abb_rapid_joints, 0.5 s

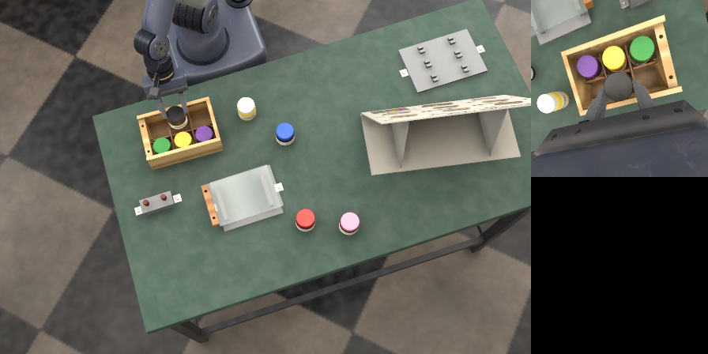R joints 40 -2 129 25 36 124, 309 -138 108, 41 -2 -91, -4 -100 0, 48. Torso joints 480. Base. Camera 1105 -55 1652, -32 6 -94, 31 95 -5
MoveAbsJ [40.4,-2.0,129.1,25.1,36.1,123.8], vmax, fine, tool0;
g_MoveTo 47.6;
Set_torso [480.0];
Set_base [0.0,0.0,0.0];

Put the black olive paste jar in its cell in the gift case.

MoveAbsJ [40.6,5.9,132.6,34.6,26.3,112.5], vmax, fine, tool0;
g_MoveTo 36.8;
Set_base [0.0,-0.3,0.0];
